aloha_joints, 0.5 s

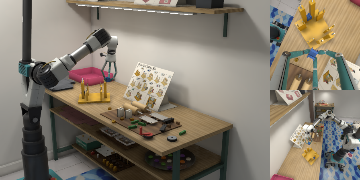R joints 128 11 -118 83 132 -67 62, 638 62 986, -2 20 -98, 100 -7 -3, 26, tips 0 -27 200, 14 8 199, -13 8 199. Torso joints 271. Base. Camera -722 -2021 1663, 58 76 -29, 79 -61 -1
[2.236, 0.187, -2.061, 1.449, 2.299, -1.162, 1.083, 0.15, 0.000, -0.027, 0.200, 0.014, 0.008, 0.199, -0.013, 0.008, 0.199, 0.271, 0.000, 0.000, 0.000]

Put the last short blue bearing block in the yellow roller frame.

[2.242, -0.028, -2.101, 1.257, 2.334, -1.107, 1.576, 0.07, 0.000, -0.018, 0.198, 0.014, 0.002, 0.198, -0.013, 0.002, 0.198, 0.271, 0.000, 0.000, 0.000]
